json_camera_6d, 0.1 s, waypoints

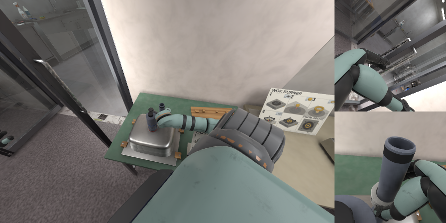R -33 19 720, -43 27 86, 65 -57 50, 44, tips 11 11 104, 20 66 106, 4 68 106. L -452 67 307, 32 -78 54, 91 8 -41, 81, tips 13 10 103, 18 -89 104, 3 -89 105. Base. Head -46 49. Camera 784, 1 -65 -76
{"right": {"position": [-0.033, 0.019, 0.720], "rotation": [-0.632, -0.773, -0.067, 0.647, -0.572, 0.504], "gripper": 0.044, "thumb": [0.011, 0.011, 0.104], "index": [0.020, 0.066, 0.106], "middle": [0.004, 0.068, 0.106]}, "left": {"position": [-0.452, 0.067, 0.307], "rotation": [-0.277, -0.623, -0.731, 0.907, 0.082, -0.414], "gripper": 0.081, "thumb": [0.013, 0.010, 0.103], "index": [0.018, -0.089, 0.104], "middle": [0.003, -0.089, 0.105]}, "base": [0.000, 0.000, 0.000], "head": [-0.802, 0.853]}

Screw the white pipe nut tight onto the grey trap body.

{"right": {"position": [-0.031, 0.022, 0.718], "rotation": [-0.622, -0.781, -0.059, 0.662, -0.565, 0.492], "gripper": 0.048, "thumb": [0.010, 0.009, 0.104], "index": [0.020, 0.069, 0.106], "middle": [0.004, 0.071, 0.106]}, "left": {"position": [-0.451, 0.068, 0.306], "rotation": [-0.277, -0.622, -0.733, 0.907, 0.083, -0.413], "gripper": 0.081, "thumb": [0.013, 0.010, 0.103], "index": [0.018, -0.089, 0.104], "middle": [0.003, -0.089, 0.105]}, "base": [0.000, 0.000, 0.000], "head": [-0.788, 0.846]}
